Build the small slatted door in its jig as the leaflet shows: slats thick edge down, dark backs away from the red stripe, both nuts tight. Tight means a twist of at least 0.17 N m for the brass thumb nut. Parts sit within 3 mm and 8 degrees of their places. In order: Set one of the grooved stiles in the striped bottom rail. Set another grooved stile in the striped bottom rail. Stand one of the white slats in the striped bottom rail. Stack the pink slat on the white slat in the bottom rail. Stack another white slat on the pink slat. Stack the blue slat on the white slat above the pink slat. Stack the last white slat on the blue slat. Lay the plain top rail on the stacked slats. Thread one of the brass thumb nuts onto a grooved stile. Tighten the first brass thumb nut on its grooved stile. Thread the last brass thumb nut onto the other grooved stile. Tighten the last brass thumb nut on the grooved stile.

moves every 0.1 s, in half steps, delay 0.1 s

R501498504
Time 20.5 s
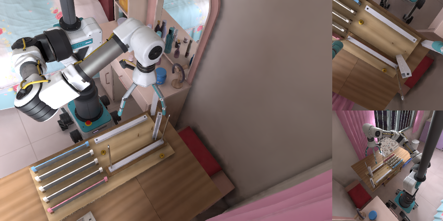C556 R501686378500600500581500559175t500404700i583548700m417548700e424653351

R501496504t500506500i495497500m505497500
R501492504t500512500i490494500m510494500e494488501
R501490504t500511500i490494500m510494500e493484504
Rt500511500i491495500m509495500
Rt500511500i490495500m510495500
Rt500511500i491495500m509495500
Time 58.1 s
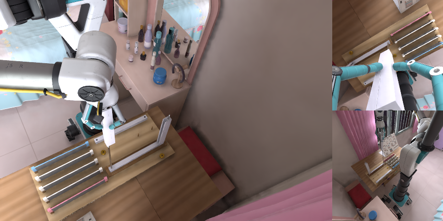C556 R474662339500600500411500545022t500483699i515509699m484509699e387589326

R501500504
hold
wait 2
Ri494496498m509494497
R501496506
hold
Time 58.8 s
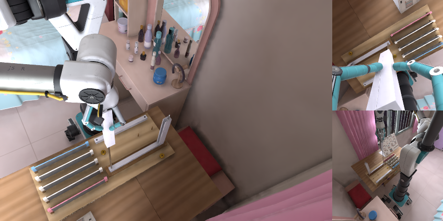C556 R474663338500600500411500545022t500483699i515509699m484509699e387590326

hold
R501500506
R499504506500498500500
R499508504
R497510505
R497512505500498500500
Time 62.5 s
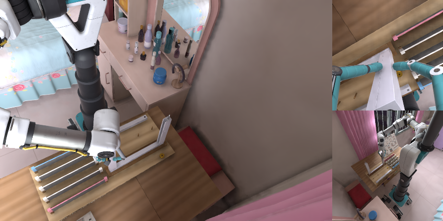C556 R474731338499600502410498543023t500482699i515508699m484509699e396621321

Rt500499500i501501500m498501500
Rt500498500i502501500m498501500
Rt500494500i505503500m495502500
Rt500494500i506503500m496502500
Rt500495500m497502500
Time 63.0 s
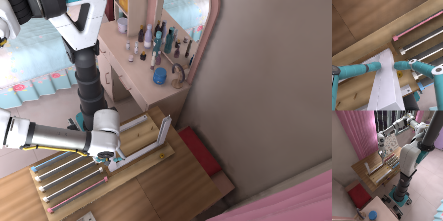C556 R474731338499600502410498543031t500478699i518510699m480511699e396621321

hold
hold
hold
R500480502
R501460504
R501426504
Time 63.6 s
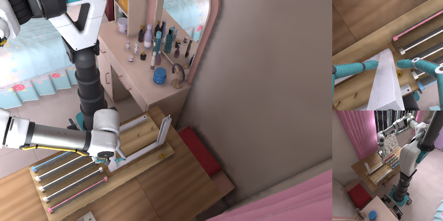C556 R474730338499600502410498543040t500473699i523513699m477513699e396621321

R501400504
R501378504
R501368504e473438506
R500370502e475438507
R498376502t500502500i498500500m502499500e477442509
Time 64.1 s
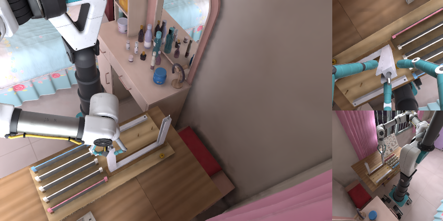C556 R474708338500600502410499543040t500473699i523513699m477513699e392611321

R490402502500502502500t500504500i496498500m504498500
R482432500500504502500m504498500
R467476499498508500500t500504500i497498500m504498500
R454518497498512500500t500504500i497498500m504498500
R442558494496518501500
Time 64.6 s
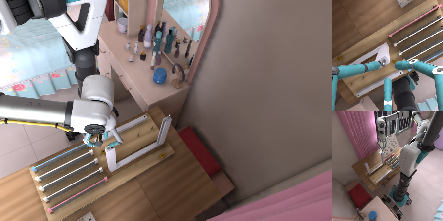C556 R471693338499600501411499546029t500479699i518511699m482511699e387603323

R431584494496524501500t500503499i495497499m505497498
R427600490494526499500t500501500i499500500m500499500
R425608493494528499500t500502500i498499500m503498500e434544505
R425610493493528497500t500505499i494496498m507496498e438544508
R423610493493528497500t500499500i499500500m501500500e443544512
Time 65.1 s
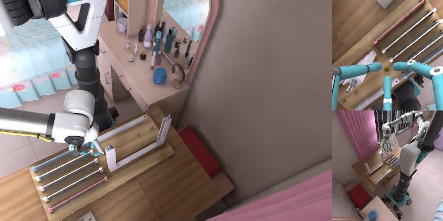C556 R456712335500600498420501561020t500483699i514508699m487507699e375610323

R421610494494528499500t500498501i503502501m496503501
R420608490494528499500i505503502
R418606490493528497500t500499501
R418606490495528497500
R425606493495526497500e449544519
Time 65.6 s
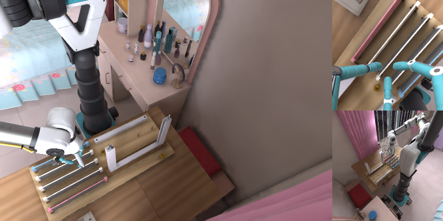C556 R440735332500600494434505575023t500482700i516509699m485509699e364620325

R435600493495524497500e468538515
R454586497
R475566499
R490540502
hold
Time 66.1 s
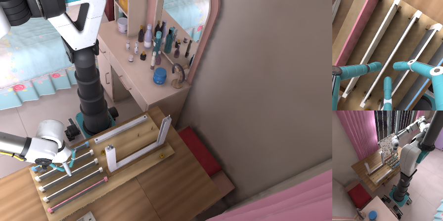C556 R429754331501600492444507583024t500481700i516509699m485509699e358627328

hold
hold
hold
R500512502
R500530502
R498554502
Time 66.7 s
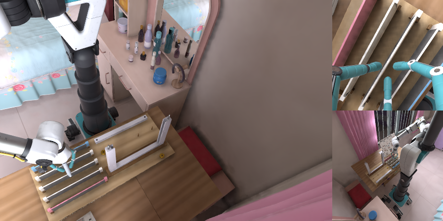C556 R429756331501600492444508583024t500481700i516509699m485509699e359629328

R500570502
R498570502e513552503
R500558502
R498534502
hold
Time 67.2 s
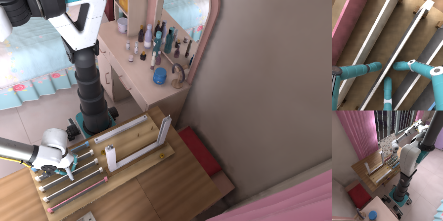C556 R429769331501600492444507583024t500481700i516509699m485509699e363637327

hold
Rt500503500i498499500m501499501
Rt500506500i496497500m503498501
Ri496497500m504497500
Rt500506500i496497500m505497500
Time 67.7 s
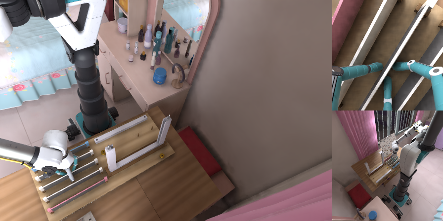C556 R429771331501600492444508583019t500485700i514508699m486508700e363638327

Rt500501500i495497500m505497500
Ri495497500
Rt500506498i495497498m505496498
Rt500511496i491495495m509494495
Rt500514495i488492494m512492494
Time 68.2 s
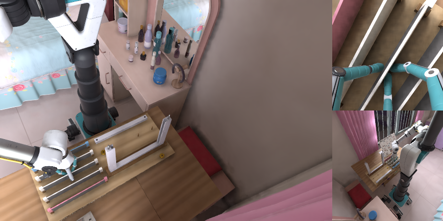C556 R429771331501600492444508583010t500487700i509506700m491506700e363638327

hold
Ri492492496m508492496
Ri493492496
Rm508491496
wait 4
R502498502i494491497m507491496
hold
hold
R500496502i492493496m509492496
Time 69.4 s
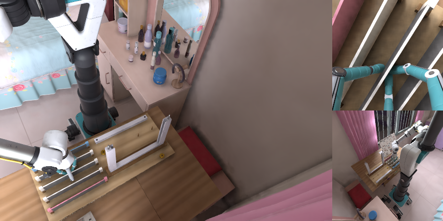C556 R429771330501600492444508583005t500488699i505506698m494506698e363638327

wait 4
R500490502
R500478502
R501458506
R504438509
R510426527
